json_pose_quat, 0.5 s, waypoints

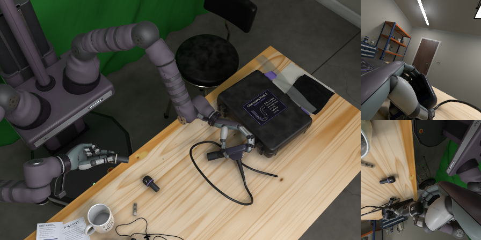R 560 -46 222, 55 83 -5, -60 34 -73, 24, tips 15 29 139, 23 72 140, 7 65 139, -9 36 57, -23 36 52. L 811 350 93, 83 -43 -34, -55 -74 -40, 70, tips 15 2 140, 21 -85 140, 4 -82 141, -12 -87 136, -28 -89 120. Camera 1139 -265 1428, -37 35 -86, 68 73 1
{"right": {"position": [0.560, -0.046, 0.222], "rotation": [0.685, -0.569, 0.450, 0.060], "gripper": 0.024, "thumb": [0.015, 0.029, 0.139], "index": [0.023, 0.072, 0.140], "middle": [0.007, 0.065, 0.139], "ring": [-0.009, 0.036, 0.057], "little": [-0.023, 0.036, 0.052]}, "left": {"position": [0.811, 0.350, 0.093], "rotation": [0.011, 0.735, -0.364, 0.573], "gripper": 0.070, "thumb": [0.015, 0.002, 0.140], "index": [0.021, -0.085, 0.140], "middle": [0.004, -0.082, 0.141], "ring": [-0.012, -0.087, 0.136], "little": [-0.028, -0.089, 0.120]}}

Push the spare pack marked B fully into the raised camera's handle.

{"right": {"position": [0.560, -0.046, 0.223], "rotation": [0.686, -0.569, 0.450, 0.061], "gripper": 0.009, "thumb": [0.019, 0.059, 0.127], "index": [0.020, 0.049, 0.132], "middle": [0.007, 0.056, 0.136]}, "left": {"position": [0.810, 0.351, 0.093], "rotation": [0.011, 0.735, -0.363, 0.573], "gripper": 0.037, "thumb": [0.019, -0.056, 0.127], "index": [0.020, -0.051, 0.133], "middle": [0.004, -0.064, 0.136], "ring": [-0.012, -0.074, 0.134], "little": [-0.028, -0.082, 0.121]}}
